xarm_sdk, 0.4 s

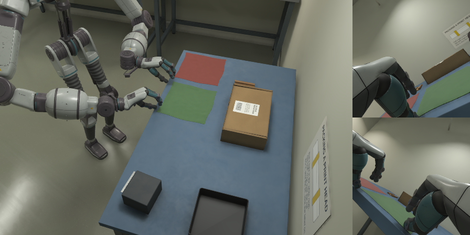R 662 -48 895, 47 60 -64, 39 51 77, 17, tips 20 31 155, 30 68 155, 5 69 154. L 596 142 908, 69 34 -64, -57 -30 -76, 40, tips 14 -7 154, 30 -68 154, 6 -68 154. Base. Camera 1405 -814 1939, -43 53 -74, 78 62 0
right.set_servo_cartesian([661.9, -48.0, 895.2, 129.9, 0.3, 142.2])
right.set_gripper_position(123)
right.move_thumb(19.8, 31.1, 154.7)
right.move_index(29.8, 68.3, 154.7)
right.move_middle(5.4, 69.1, 154.3)
left.set_servo_cartesian([596.4, 141.5, 908.1, -130.1, -0.6, -63.3])
left.set_gripper_position(288)
left.move_thumb(13.5, -7.0, 154.2)
left.move_index(29.7, -67.6, 154.4)
left.move_middle(5.6, -67.9, 154.3)
base.move(0.0, 0.0, 0.0)

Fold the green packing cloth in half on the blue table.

right.set_servo_cartesian([662.9, -48.1, 896.3, 129.7, 0.3, 142.2])
right.set_gripper_position(400)
right.move_thumb(13.0, -9.3, 151.6)
right.move_index(29.8, 67.7, 154.6)
right.move_middle(5.4, 68.7, 154.3)
left.set_servo_cartesian([594.8, 142.0, 899.6, -130.3, -0.1, -63.4])
left.set_gripper_position(548)
left.move_thumb(8.9, 29.4, 143.4)
left.move_index(29.7, -67.7, 154.4)
left.move_middle(5.6, -68.0, 154.3)
base.move(-0.1, -0.1, 0.0)
